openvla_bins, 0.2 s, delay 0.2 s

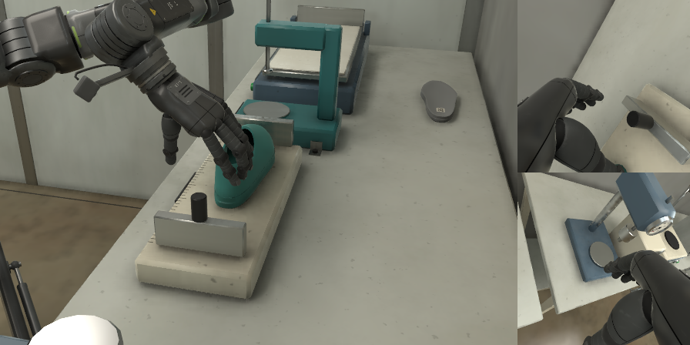R -326 -37 574, -1 88 47, 53 41 -75, 96, tips 15 -12 123, 21 106 124, 4 106 125, -13 107 122, -28 104 102. L -82 -9 877, 12 76 63, -87 -23 44, 96, tips 15 12 123, 21 -105 124, 4 -106 125, -13 -107 121, -28 -103 103. Camera 580, 1 -88 -47

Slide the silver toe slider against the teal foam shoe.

128 128 128 128 128 128 255 128 128 128 128 128 128 128 128 128 128 128 128 128 128 128 128 129 127 128 128 128 255 128 128 128 128 128 128 128 128 128 128 128 128 128 128 128
